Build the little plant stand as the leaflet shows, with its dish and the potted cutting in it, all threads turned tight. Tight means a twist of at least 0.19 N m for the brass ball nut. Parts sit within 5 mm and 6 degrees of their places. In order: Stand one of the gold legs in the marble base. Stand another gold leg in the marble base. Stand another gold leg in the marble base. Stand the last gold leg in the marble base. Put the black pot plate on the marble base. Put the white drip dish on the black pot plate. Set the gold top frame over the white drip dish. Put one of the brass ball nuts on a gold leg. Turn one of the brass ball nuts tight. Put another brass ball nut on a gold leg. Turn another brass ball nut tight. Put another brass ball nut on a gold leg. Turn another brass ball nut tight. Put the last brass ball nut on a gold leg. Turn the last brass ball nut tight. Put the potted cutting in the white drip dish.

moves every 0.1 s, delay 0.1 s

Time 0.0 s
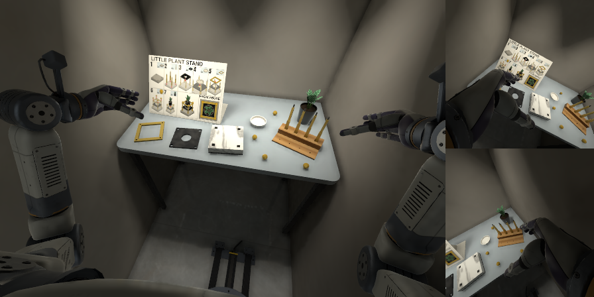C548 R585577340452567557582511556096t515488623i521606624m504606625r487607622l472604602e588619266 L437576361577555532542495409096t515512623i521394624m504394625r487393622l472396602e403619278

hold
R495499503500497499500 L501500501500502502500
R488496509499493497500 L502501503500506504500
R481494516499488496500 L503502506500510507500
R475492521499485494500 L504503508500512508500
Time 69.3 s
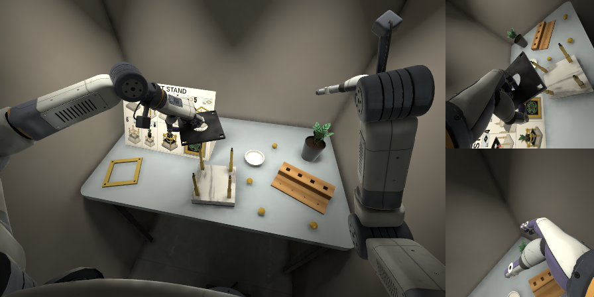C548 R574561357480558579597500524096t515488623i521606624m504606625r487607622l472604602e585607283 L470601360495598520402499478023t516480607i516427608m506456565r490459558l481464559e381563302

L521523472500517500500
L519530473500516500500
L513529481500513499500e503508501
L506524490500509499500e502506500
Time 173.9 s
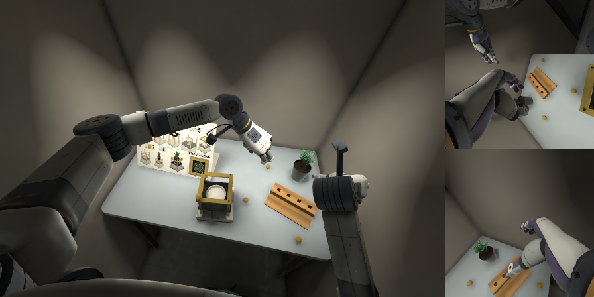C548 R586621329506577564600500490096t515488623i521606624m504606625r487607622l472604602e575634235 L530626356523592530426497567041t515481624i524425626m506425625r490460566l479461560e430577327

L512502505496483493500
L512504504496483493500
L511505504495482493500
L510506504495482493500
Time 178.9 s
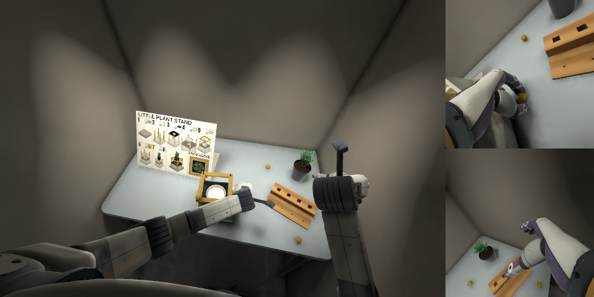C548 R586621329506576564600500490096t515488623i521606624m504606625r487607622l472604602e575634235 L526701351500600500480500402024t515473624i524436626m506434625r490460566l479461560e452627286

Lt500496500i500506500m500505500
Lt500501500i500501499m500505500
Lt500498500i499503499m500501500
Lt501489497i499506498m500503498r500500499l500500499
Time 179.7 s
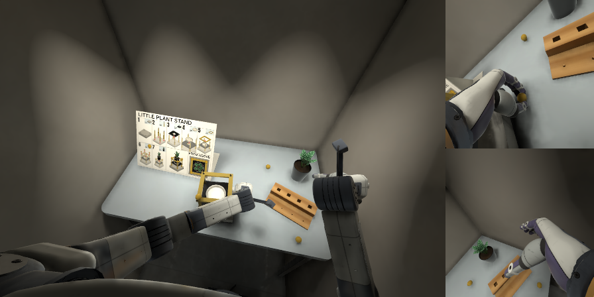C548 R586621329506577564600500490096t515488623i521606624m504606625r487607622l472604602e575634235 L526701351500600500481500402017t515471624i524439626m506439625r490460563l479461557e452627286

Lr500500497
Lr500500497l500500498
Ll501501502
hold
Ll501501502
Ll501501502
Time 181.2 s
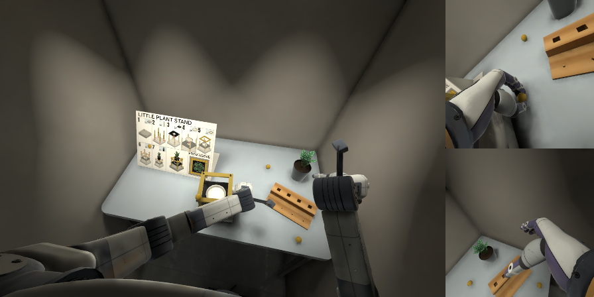C548 R586621329506577564600500490096t515488623i521606624m504606625r487607622l472604602e574634235 L526700351500600500481500402017t515471624i524439626m507439625r491460560l480463558e452627286

L500495499
hold
hold
L503490501503498498500
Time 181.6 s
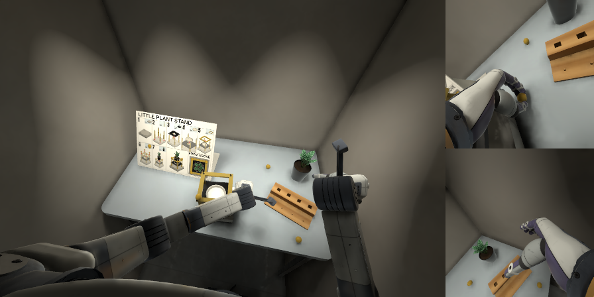C548 R586621329506576564600500490096t515488623i521606624m504606625r487607622l472604602e575634235 L526696351500600500480500402017t515471624i524439626m507439625r491460560l480463558e451627287

L507479501506496495500e495502498
L511469501509494492500e493503496
L512464502511494490500
L511459504511493489500
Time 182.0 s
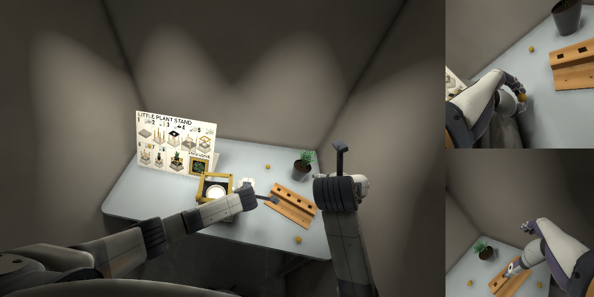C548 R586621329506577564600500490096t515488623i521606624m504606625r487607622l472604602e575634236 L530686351508599510487511401017t515471624i524439626m507439625r491460560l480463558e448628284

L507456506511492489500
L498454507509490489500
L488454508507489491500e489502496
L477458508504489494500e486500499
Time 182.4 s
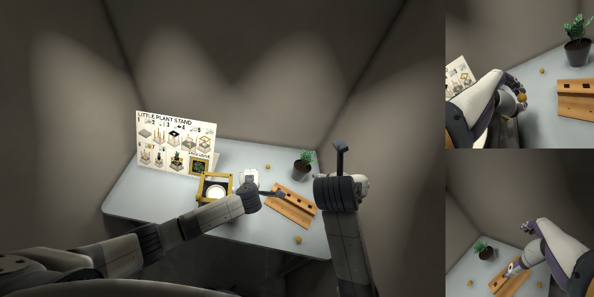C548 R586621329506576564600500490096t515488623i521606624m504606625r487607622l472604602e574634236 L531667355521594526503526404017t515471624i524439626m507439625r491460560l480463558e445629281

L468464508501489498500e484499500
L460471508497489501500e483498501
L456477508495489503500e482497504
L454483507493490504500
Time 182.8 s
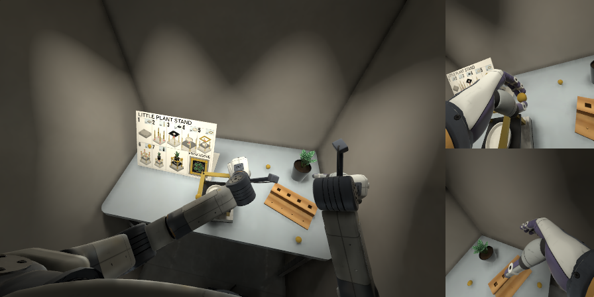C548 R586621329506576564600500490096t515488623i521606624m504606625r487607622l472604602e575634235 L519654358520593530517527405017t515471624i524439626m507439625r491460560l480463558e440629282

L452488507491491505500
L451494506489491506500
L450498506488491507500
L452503505487491506500e484493508
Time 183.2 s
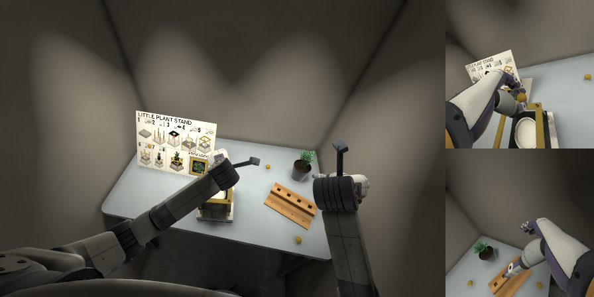C548 R586621329506576564600500490096t515488623i521606624m504606625r487607622l472604602e575634235 L499649360510597520529517406017t515471624i524439626m507439625r491460560l480463558e432628283

L456508505487492506500
L468512504489493505500
L482513502493494503500
L492509501496496501500
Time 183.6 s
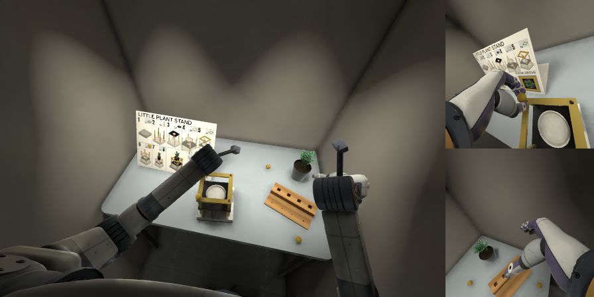C548 R587621329506577564600500490096t515488623i521606624m504606625r487607622l472604602e575634235 L480653361501600502541502409017t515471624i524439626m507439625r491460560l480463558e427625285

hold
hold
hold
L500505500
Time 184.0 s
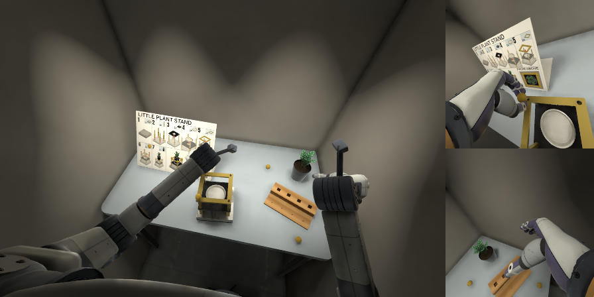C548 R586621329506577564600500490096t515488623i521606624m504606625r487607622l472604602e574634235 L478654361500600500543500410017t515471624i524439626m507439625r491460560l480463558e427625285

L500509501
L500509500
L500507500
L500504500
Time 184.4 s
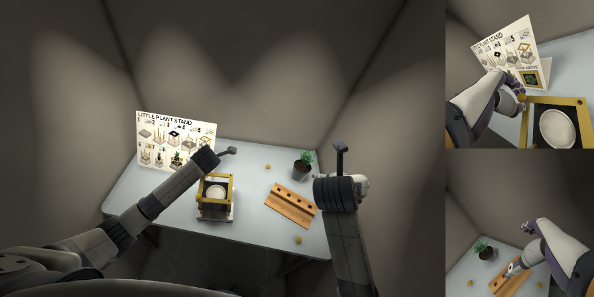C548 R586621329506577564600500490096t515488623i521606624m504606625r487607622l472604602e575634235 L478657361500600500543500410017t515471624i524439626m507439625r491460560l480463558e427626284

hold
hold
hold
L500502500
L500503500
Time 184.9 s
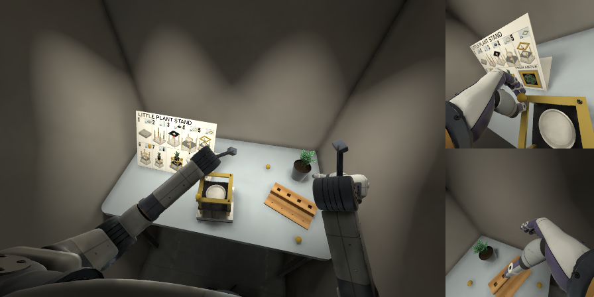C548 R586621329506576564600500490096t515488623i521606624m504606625r487607622l472604602e574634236 L478657362500600500543500410017t515471624i524440626m507439625r491460560l480463558e427626284

hold
hold
hold
L499500501
L499498501
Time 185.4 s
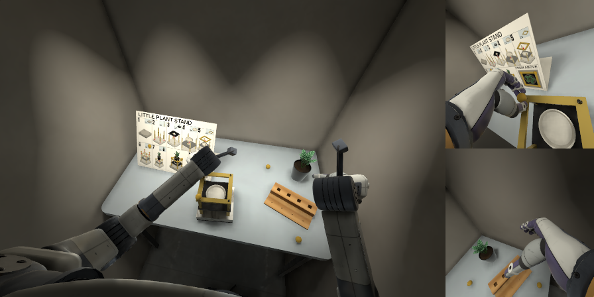C548 R586621329506576564600500490096t515488623i521606624m504606625r487607622l472604602e575634236 L478658362500600500543500410016t515471624i524440626m507439625r491460560l480463558e427626285

L499500501
L500502501
L500502500
hold
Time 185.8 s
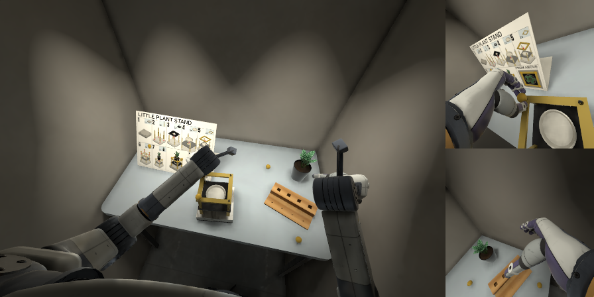C548 R586621329506577564600500490096t515488623i521606624m504606625r487607622l472604602e575634235 L478658362500600500543500410017t515471624i524440626m507439625r491460560l480463558e427626284

hold
hold
L500501500500503500500
L500503500500507500500
L500502500500515500500
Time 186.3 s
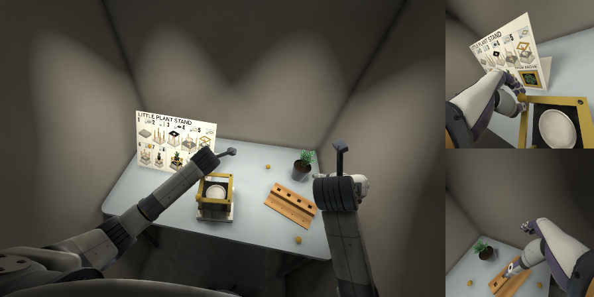C548 R586621329506577564600500490096t515488623i521606624m504606625r487607622l472604602e574634235 L478658362500600500541500409017t515471624i524440626m507439625r491460560l480463558e427626284

L500501500500524500500
L500501500500537500500e460485502
L499501500500548500500
L499501500500552500500
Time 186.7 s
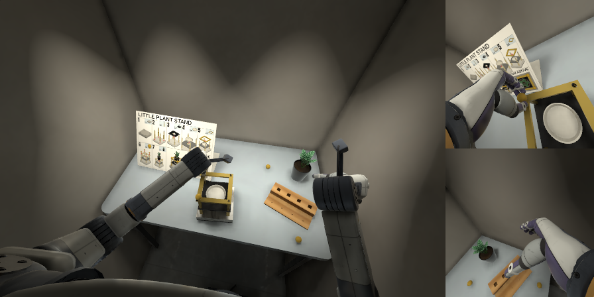C548 R586621329506576564600500490096t515488623i521606624m504606625r487607622l472604602e574634236 L478659362500600500498500400016t515471624i524440626m507439625r491460560l480463558e411620285

L499501500500552500500
L500501500500551499500
L500501500499547499500
L500501500499546499500e489469525
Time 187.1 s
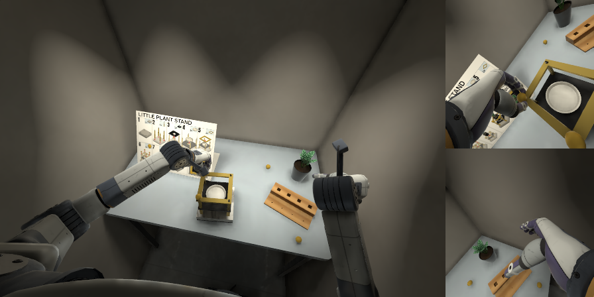C548 R587621329506576564600500490096t515488623i521606624m504606625r487607622l472604602e575634236 L478659362499600500437500422016t515471624i524440626m507439625r491460560l480463558e400610290

L500501500500545499500e496468530
L498501501500546499500
L498501501499547500500
L500501501499550500500e530494527
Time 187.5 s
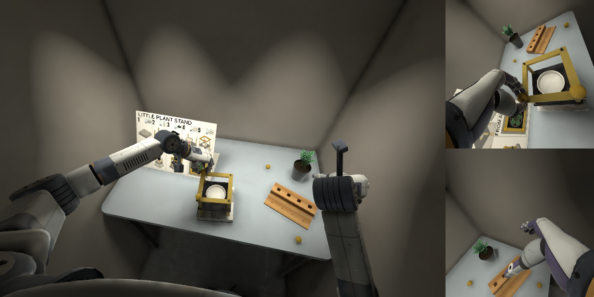C548 R587621329506576564600500490096t515488623i521606624m504606625r487607622l472604602e575634236 L478659362500600501401500486016t515471624i524440626m507439625r491460560l480463558e401598304

L501501501500552500500
L500501500500553500500
L500501500499554500500
L500501500499554501500
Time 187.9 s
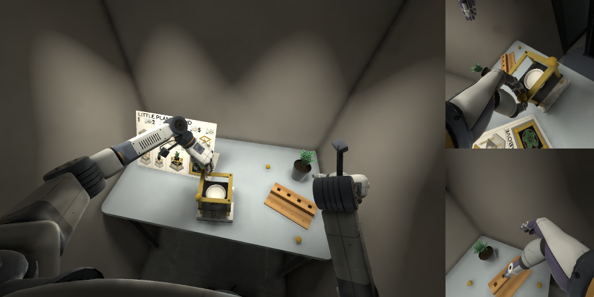C548 R586621329506577564600500490096t515488623i521606624m504606625r487607622l472604602e575634236 L478658362500600501418500558016t515471624i524440626m507439625r491460560l480463558e417595315

L500501500499554501500
L500501500500553501500
L501501500500553501500e543484515
L500501500500551501500
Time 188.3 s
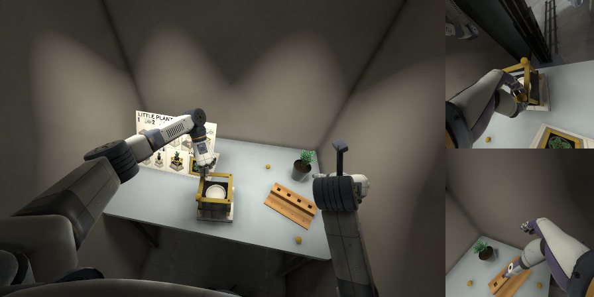C548 R586621329506577564600500490096t515488623i521606624m504606625r487607622l472604602e574634236 L478659362501600501473500596016t515471624i524440626m507439625r491460560l480463558e432591322

L500500501500544501500
L500500501499532502500
L500500500499517501500
L500500500500506501500
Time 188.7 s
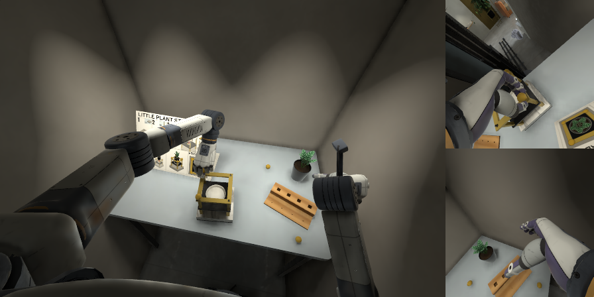C548 R586621329506576564600500490096t515488623i521606624m504606625r487607622l472604602e574634236 L478659362501600500534500594016t515471624i524440626m507439625r491460560l480463558e443587325

hold
hold
L500501500500496500500t501490497i499506498m500504498l500501501
L500501501500491500500t500498500i500501500m500501500l500501500
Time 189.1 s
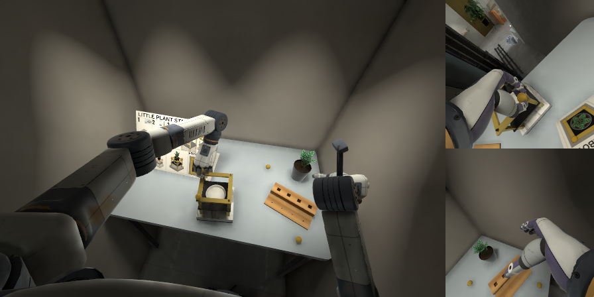C548 R586621329506576564600500490096t515488623i521606624m504606625r487607622l472604602e575634236 L478659362500600500539500592017t515471624i524440626m507439625r491460560l480463558e443587325

L500501501500481500500t500501500i500498500m500498500l500499500
L500501500500470500500t501503500i500496500m500497500l500499500
L499500500500459500500t501506500i500492500m500494500r500500501
L499500500500452499500t501506500i500492499m500494500r500500502l500499501e466508492
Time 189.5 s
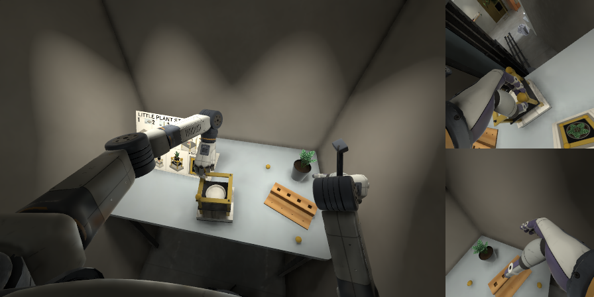C548 R586621329506576564600500490096t515488623i521606624m504606625r487607622l472604602e574634236 L478659362500600500513500599021t515473624i524437626m507437625r491460559l479463558e441588324

L499500500500449499500t500502500i500495499
L499500499500448500500t500499500i500499500r500500502
L499499499500448500500r500500502
L499499500501448499500e448511475
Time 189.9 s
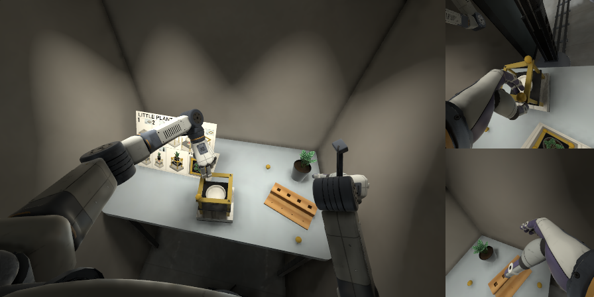C548 R587621329506577564600500490096t515488623i521606624m504606625r487607622l472604602e575634235 L478659362499600500444500583031t515477624i524430625m507431625r491460561l479462559e426593319

L500500500501448499500r499500502
L500500499501449499500
L500499499501450499500r500500502
L500499499501452499500r500500502
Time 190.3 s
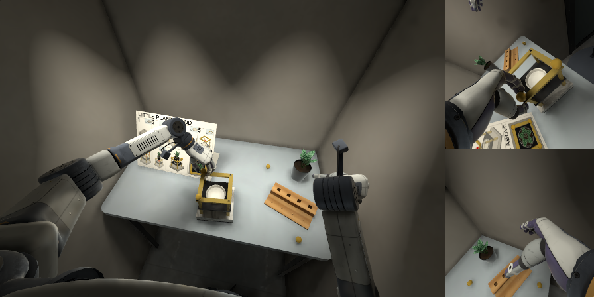C548 R587621329506577564600500490096t515488623i521606624m504606625r487607622l472604602e575634235 L478659362499600500402499521030t516476624i524431626m507431625r490460564l479462559e406597308

L502500498501453499500e479511473
L503500498501453499500e493528466
L502499499501453499500e509543461
L500500500501451500500e518544464
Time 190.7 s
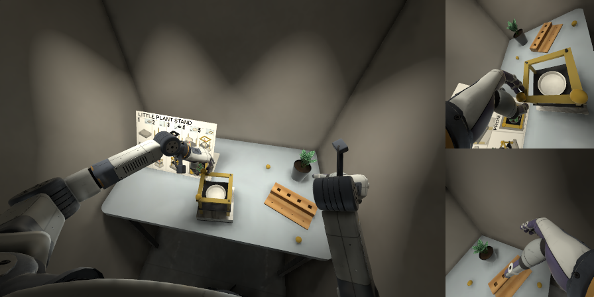C548 R587621329506576564600500490096t515488623i521606624m504606625r487607622l472604602e575634235 L478659361500600500411500454030t515476624i524431626m507431625r490460565l479462559e397602296

L500500500500449501500
L501500501501449501500
L501500501501448501500
L501500500501448501500
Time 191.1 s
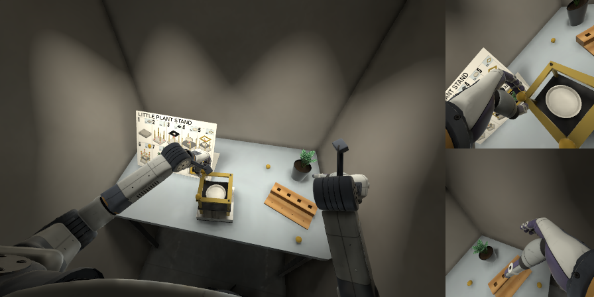C548 R587621329506576564600500490096t515488623i521606624m504606625r487607622l472604602e575634236 L478658361501600499464500407030t515476624i524431626m507431625r490460565l479462559e407618284

L501499500500452501500
L501500499500461502500
L501499500500473502500
L501500500500487501500
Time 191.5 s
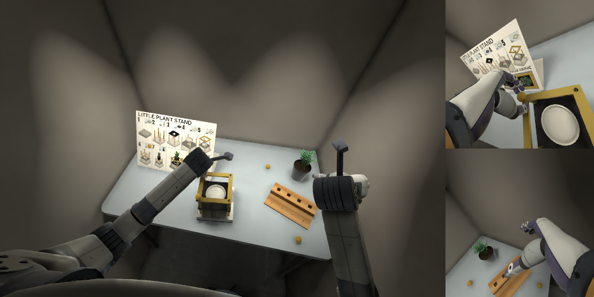C548 R586621329506577564600500490096t515488623i521606624m504606625r487607622l472604602e574634236 L478658362501600500531500405030t515476624i524431626m507431625r490460565l479462559e426628281

L500500500500497501500
hold
hold
Lt500496500i500506500m500504500
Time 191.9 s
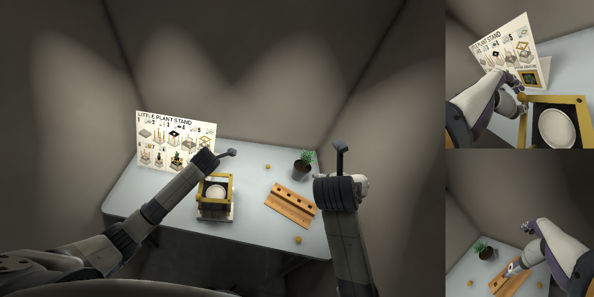C548 R586621329506577564600500490096t515488623i521606624m504606625r487607622l472604602e575634236 L478658361500600500541500409030t515476624i524431626m507431625r490460565l479462559e431628281

L499500500
Lt499496500m500504500
L499500500500501500500t499496500m500503500
L500500500500509500500t500495499i499504499l500499500
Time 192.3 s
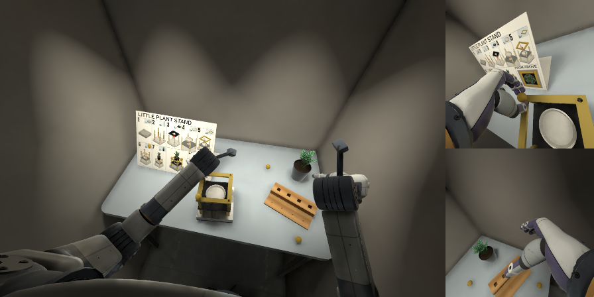C548 R586621329506577564600500490096t515488623i521606624m504606625r487607622l472604602e574634236 L478658361500600500541500409022t515472624i524436626m507435625r490460565l479462559e430628281

L500500500500519500500t501486496i498509498m499506498r500499498l500499498
L499500500500533500500t502479493i498512496m499509496r500500497l501500497
L499500500500545500500t501482494i499510497r500500497l501500497e452481504
L499500500500550500500i499511497m500508497r500500497l501500497
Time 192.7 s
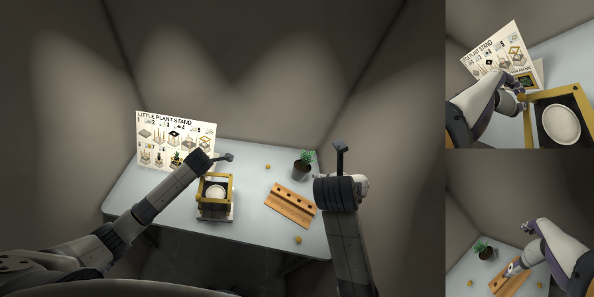C548 R586621329506577564600500490096t515488623i521606624m504606625r487607622l472604602e574634236 L478658361500600500515500401017t516469624i523438625m506437625r490460564l479461558e422626281

L499499500500551499500t501485495i499509497r500500497
L499499500500551499500t500487496m500506498r500500497l500500498
L499499501500551499500t500489497i498507498m500505499r500499497l500500498
L499500501499550499500t499490497i498506498l500499498
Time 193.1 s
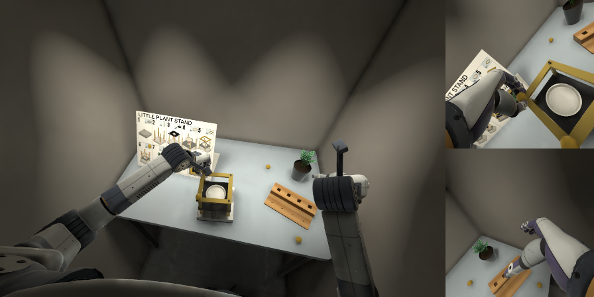C548 R587621329506576564600500490096t515488623i521606624m504606625r487607622l472604602e575634235 L478659361499600500444500417016t516469624i524439625m506437624r490460560l479461554e404615286

L499500501499550499500t499492498i499505499m500504499r500499498l500499498
L499500502500551499500t499493499m500503499r500499498
L500500502500551499500t499494499i499505499l500499499
L500500501499551500500t499495499i499504499m500502499r499499499
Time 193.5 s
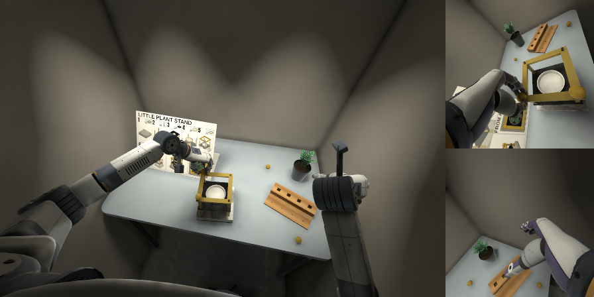C548 R586621329506576564600500490096t515488623i521606624m504606625r487607622l472604602e575634236 L478659362499600501401500484017t515470624i524438626m506437625r490459557l479460552e403604300

L500500501499552500500t499496499i499503499m500501499r499499500
L501500501499552500500t499498499m500501500r500500501l500500501
L501500501500552500500i500502499r500500503l500500502
L501499501500552500500i500503499l501501503
